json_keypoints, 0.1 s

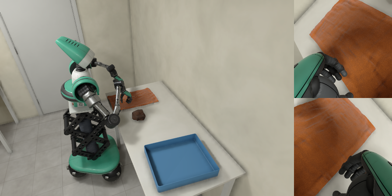R 351 -102 100, -28 0 -96, 93 23 -28, 35, tips 15 21 124, 21 72 125, 4 72 125, -13 72 122, -28 74 110. L 356 137 99, -28 -1 -96, -94 21 27, 35, tips 15 -22 124, 21 -72 125, 4 -72 125, -13 -72 122, -28 -74 109. Base. Camera 49 -1519 1123, 28 77 -57, 93 -36 -3
{"right": {"points": [385.0, -102.0, 215.4, 325.1, -108.7, 108.1, 376.7, -95.9, 92.7], "thumb": [14.9, 21.5, 124.0], "index": [21.1, 71.7, 125.1], "middle": [3.7, 71.8, 125.1], "ring": [-12.5, 72.3, 121.6], "little": [-27.7, 74.4, 109.6]}, "left": {"points": [389.1, 138.1, 214.7, 329.9, 142.7, 106.9, 381.1, 131.2, 92.1], "thumb": [15.1, -22.1, 124.1], "index": [20.9, -71.5, 125.0], "middle": [4.0, -71.6, 124.9], "ring": [-12.6, -72.2, 121.5], "little": [-27.7, -74.3, 109.5]}, "base": [0.0, 0.0, 0.000]}

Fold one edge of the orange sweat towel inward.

{"right": {"points": [387.0, -102.3, 216.0, 328.0, -108.6, 108.1, 380.1, -96.1, 93.2], "thumb": [15.0, 21.2, 124.2], "index": [21.1, 72.1, 125.4], "middle": [3.6, 71.8, 125.1], "ring": [-12.3, 71.8, 121.6], "little": [-27.6, 73.7, 109.1]}, "left": {"points": [390.4, 137.0, 216.3, 332.4, 141.5, 108.0, 383.6, 130.2, 93.7], "thumb": [15.2, -21.8, 124.1], "index": [20.9, -71.6, 124.9], "middle": [4.0, -71.7, 124.9], "little": [-27.7, -74.5, 109.5]}, "base": [0.0, -0.1, 0.000]}
